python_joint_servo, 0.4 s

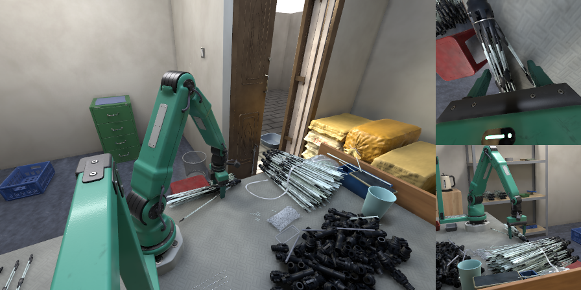R joints -29 24 127 29 31, 309 174 14, 0 0 -100, -3 -100 0, 78. Camera 19 -437 615, 37 80 -47, 91 -42 0
arm.servo_j([-0.513, 0.422, 2.218, 0.501, 0.539])
arm.gripper.move(0.078)

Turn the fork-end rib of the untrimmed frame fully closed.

arm.servo_j([-0.534, 0.433, 2.201, 0.507, 0.559])
arm.gripper.move(0.041)
